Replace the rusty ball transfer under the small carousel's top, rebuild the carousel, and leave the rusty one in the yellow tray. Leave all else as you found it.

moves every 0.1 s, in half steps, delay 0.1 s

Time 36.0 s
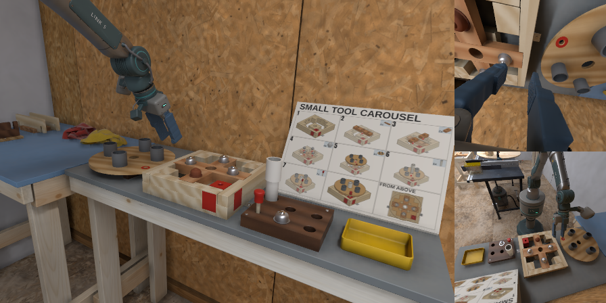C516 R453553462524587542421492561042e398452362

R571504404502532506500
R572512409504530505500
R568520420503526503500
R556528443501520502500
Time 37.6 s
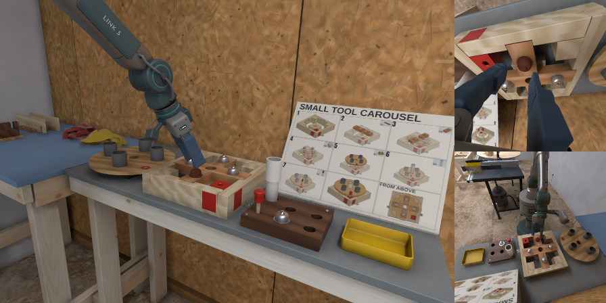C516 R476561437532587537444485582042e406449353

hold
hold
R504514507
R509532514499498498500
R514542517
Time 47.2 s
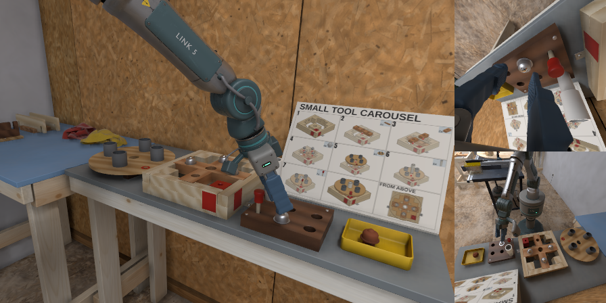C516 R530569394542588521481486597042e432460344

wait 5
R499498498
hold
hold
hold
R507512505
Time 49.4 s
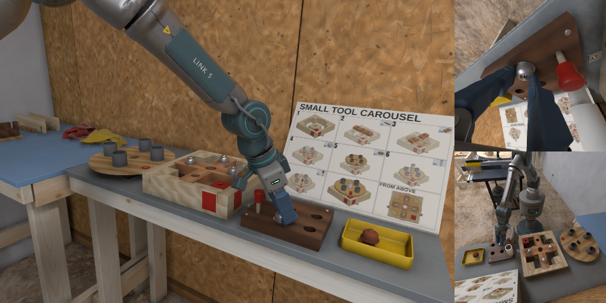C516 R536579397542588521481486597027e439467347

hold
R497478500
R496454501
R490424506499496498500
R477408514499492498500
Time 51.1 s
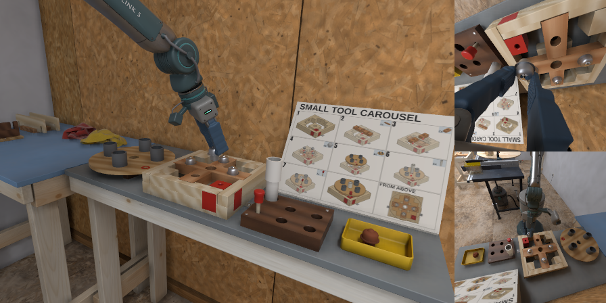C516 R491551432534588532452487587027e409450351

R445550538500488500500
R468546521500492500500
R487532506
R496516501501498502500
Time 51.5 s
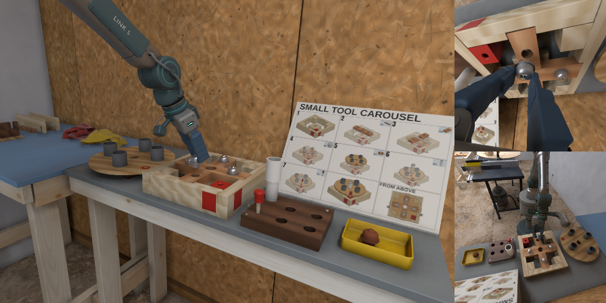C516 R479561441532588535445487583027e408452356

hold
hold
hold
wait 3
R499506498501500502500
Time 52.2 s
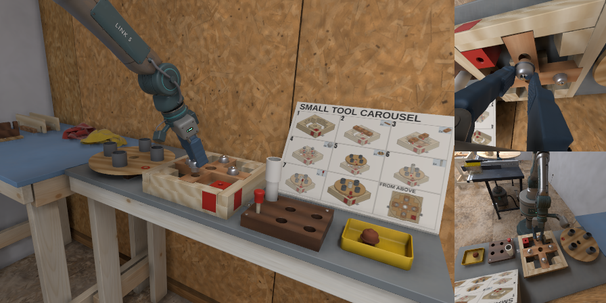C516 R479563441531588535445486582027e409453357

R499514498504500502500
R500518497
R500514497
R497514497
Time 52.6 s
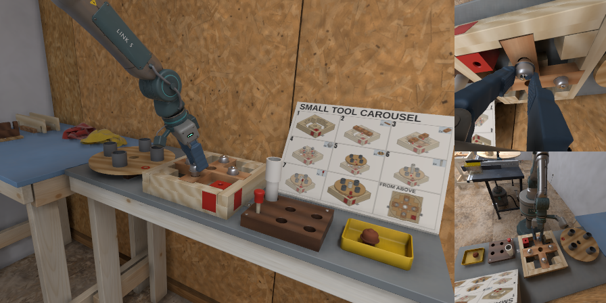C516 R479567441530588537445484582027e410454358

R499516498
R499514498
R499508498
hold
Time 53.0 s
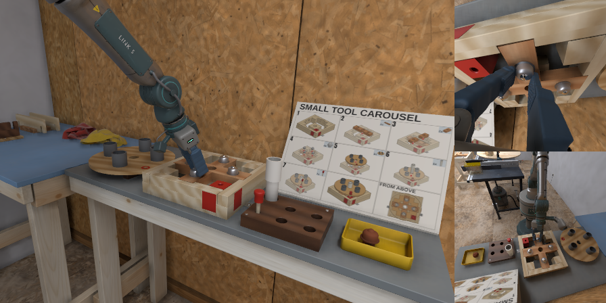C516 R479570441530588537445484582027e411455359

hold
hold
hold
R499500498
hold
hold
R499498498
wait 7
R499498498500500500511
hold
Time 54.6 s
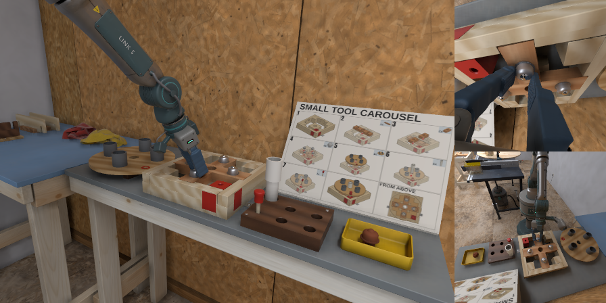C516 R479570441530588537445484582027e411455359

hold
R499496498
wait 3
R498484501
R497468503
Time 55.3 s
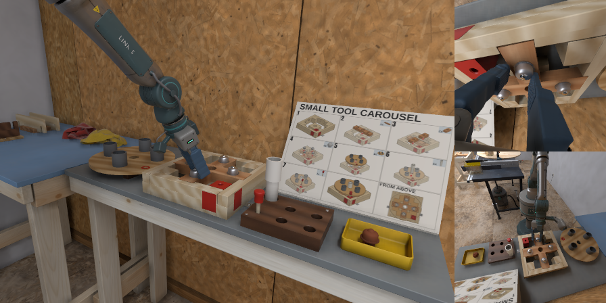C516 R479570441530588537445484582038e411455359

R491450508500496497500
R482442513500490497525
R462442529497484497500
R441452544497478497500
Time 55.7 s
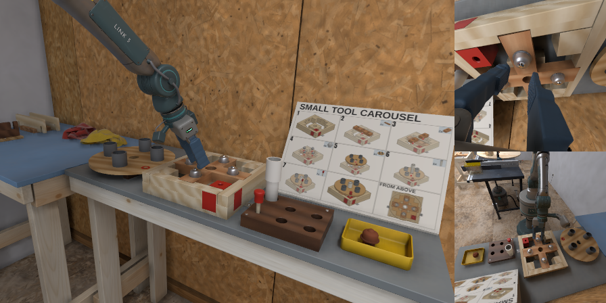C516 R478562443530588538442485580038e408452357

R424466558496472495500
R416478565498470494500
R414488569496468493500
R414494569496466495500
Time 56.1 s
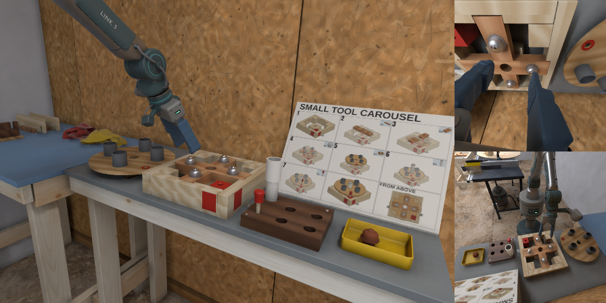C516 R464554454526588541428489569063e402450358

R417500569496466495500
R418504571498466494500
R418510571498466494500
R421516571496468495500
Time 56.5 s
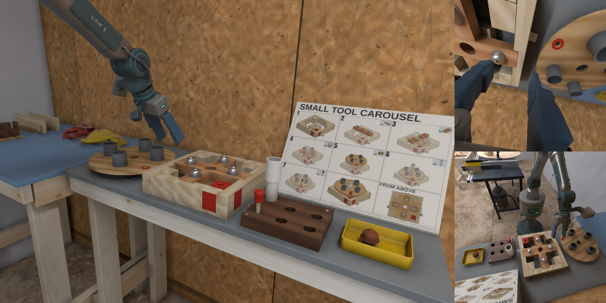C516 R445555471519588544412496547063e397454367

R431526568497472497500
R442532562499476496500
R460532546500480497500
R479526531500486500500
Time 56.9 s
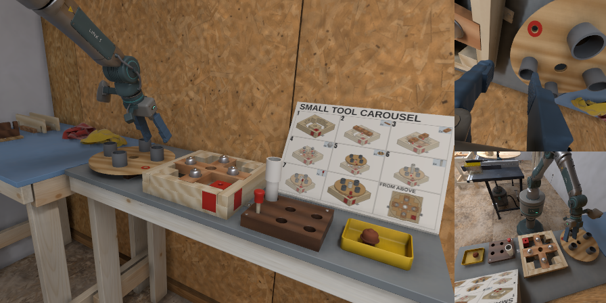C516 R432561484514588544405500530063e395460377

R493516516
R499508506500498500500
R500502500502498499500
hold
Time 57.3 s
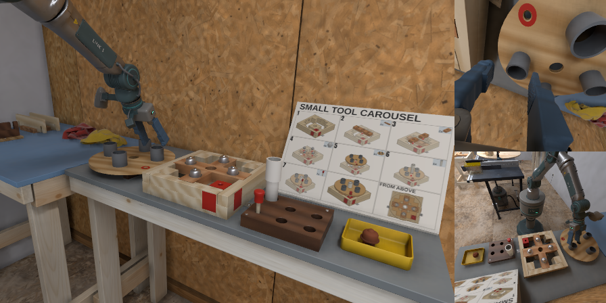C516 R430564488512589545403500525063e395463379

hold
hold
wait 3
R502496496
hold
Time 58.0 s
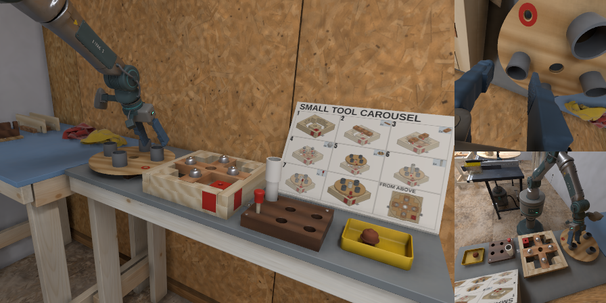C516 R430565488512588545403500525063e395463379

hold
R502496499
hold
R502498499
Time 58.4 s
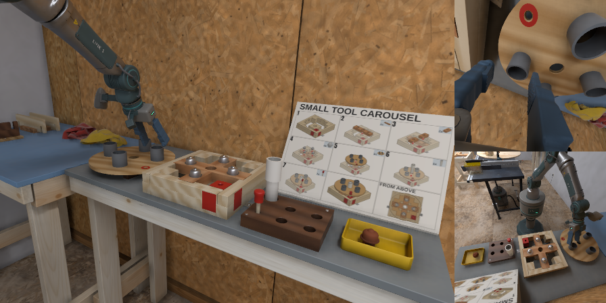C516 R430565488512588545403500525063e395462379

R503510503
R505524509498502501500
R506536516
R507540518
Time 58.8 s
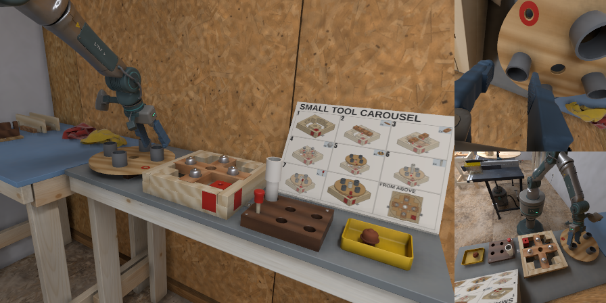C516 R431568490512589544403500526063e396466382

R506536516
R507528512
R506516508
R504508502
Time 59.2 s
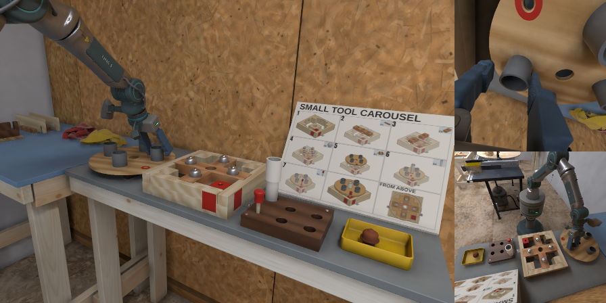C516 R432576493512589544403500526063e398471387

hold
R500498497503500500460
R500498497503500500460
R500498497500500500460
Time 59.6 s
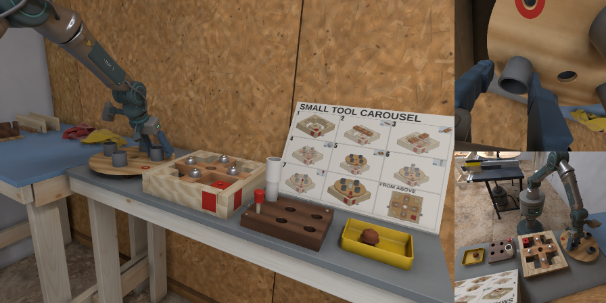C516 R433576494512589545403500526063e398471387

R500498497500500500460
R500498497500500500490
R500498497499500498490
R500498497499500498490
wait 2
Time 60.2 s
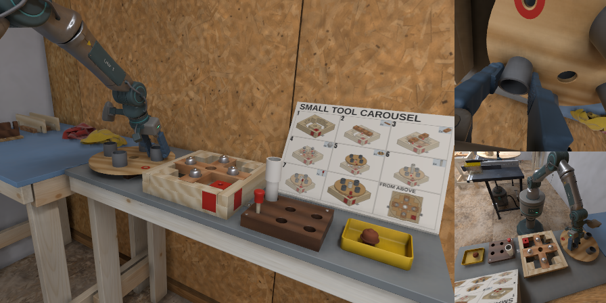C516 R433576494511589545403499526048e398471387

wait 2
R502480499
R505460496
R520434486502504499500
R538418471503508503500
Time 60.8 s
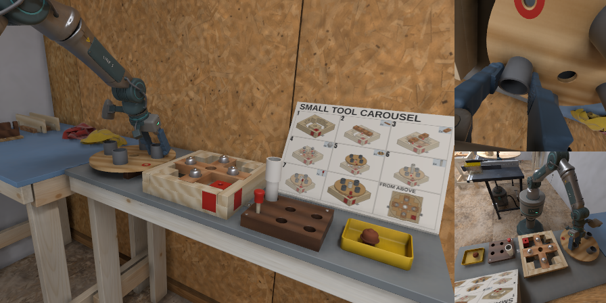C516 R434571493514589544404502526048e397468384

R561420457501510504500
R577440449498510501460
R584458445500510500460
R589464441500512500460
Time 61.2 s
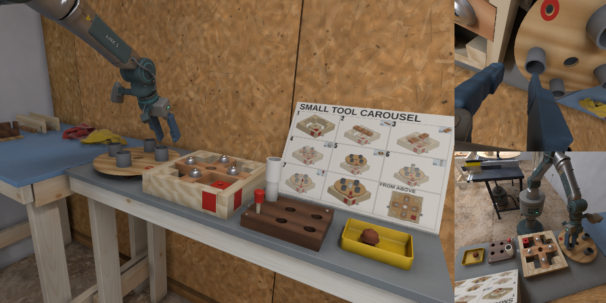C516 R446559485515588544405500532039e400463378

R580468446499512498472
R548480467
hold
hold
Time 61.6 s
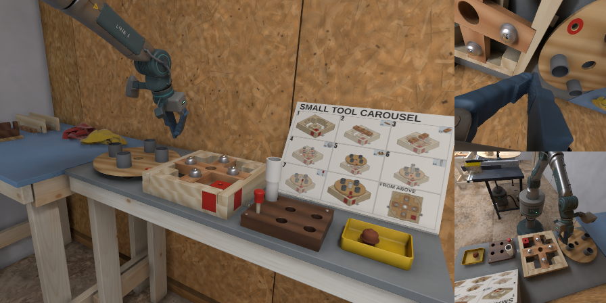C516 R459554476518588543407500538000e405460372

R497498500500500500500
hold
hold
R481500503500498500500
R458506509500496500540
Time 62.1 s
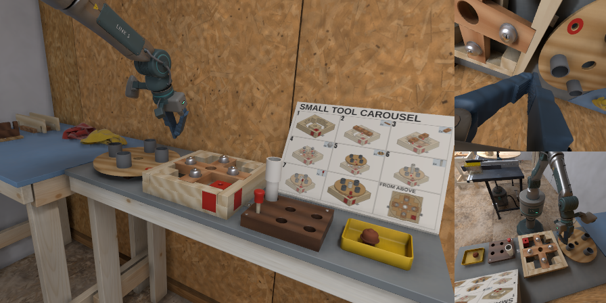C516 R459554477518589543407500538000e405460372

R429512518500494500540
R411516522500490500540
R402520527500488500540
R404524528500490500536
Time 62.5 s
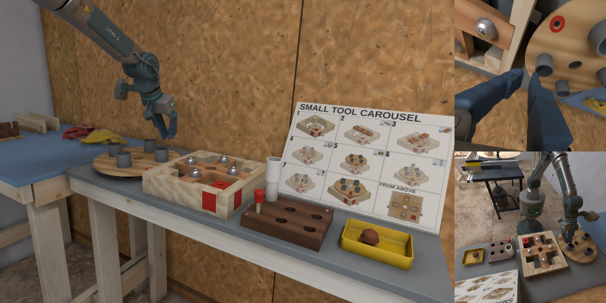C516 R447557480516589544406500534027e400459373

R425526526501492502500
R451524520501494502500
R478518511501496502500
R490510506
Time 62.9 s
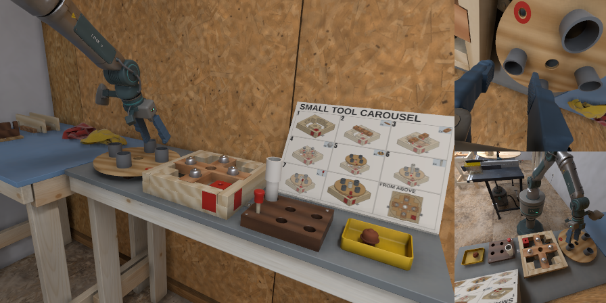C516 R431562486513589544404500528063e395461377

R498502501
hold
hold
hold
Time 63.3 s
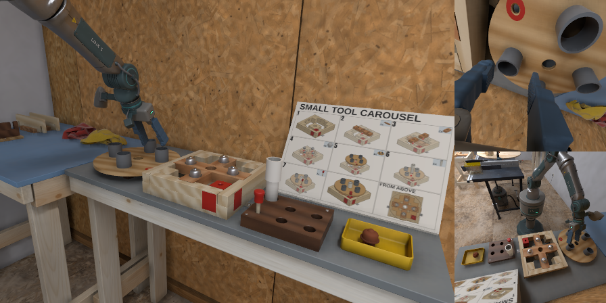C516 R430564487513589545404500527063e395462378

hold
R512498493
R521498488
R525498487
R519498489500502500500
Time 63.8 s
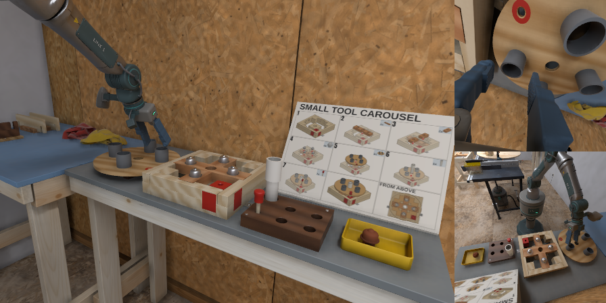C516 R433564486512588545404500527063e396462378

R514498491
R508498494
R503498495
hold
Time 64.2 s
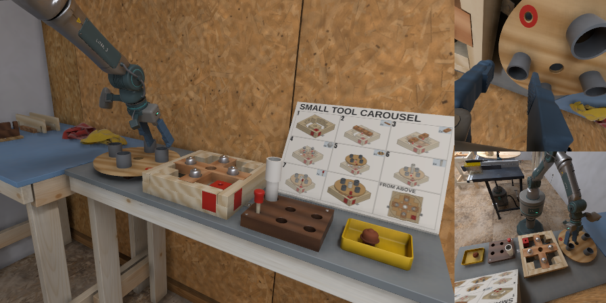C516 R435564485513589545404500528063e397462377

hold
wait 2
R502510506
R503524513
R505538519
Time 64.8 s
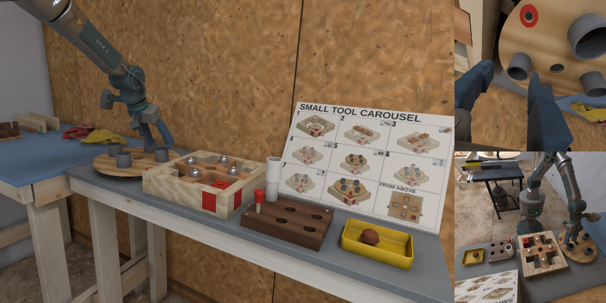C516 R436567486513589544404500528063e398463379

R507540520502500499500
R508538516
R506530513
R506518508
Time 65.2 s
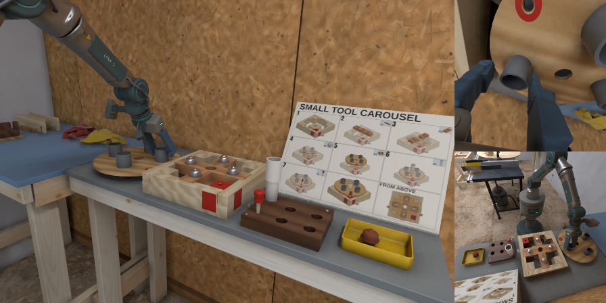C516 R437574490513588545404500528063e399468383

R504508502
hold
R502498499
R500498497500500500460
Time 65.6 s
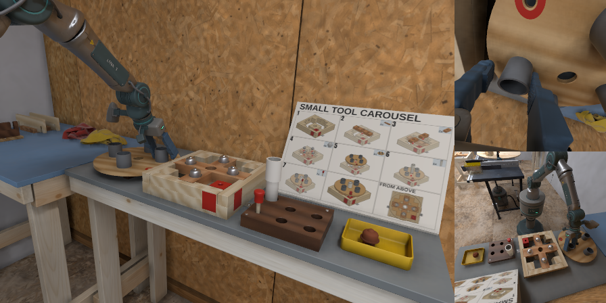C516 R438577491513588545404500528063e400470385

R500498497500500500460
R500496497500500500460
R500496497500500500460
R500496497500500500490
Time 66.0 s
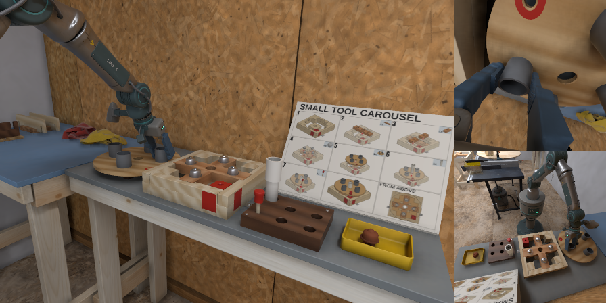C516 R438577491513588545404499528048e400470385

R500496497500500497490
R500496497500500497490
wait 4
R502478499
R503456497
R509426492500504500500
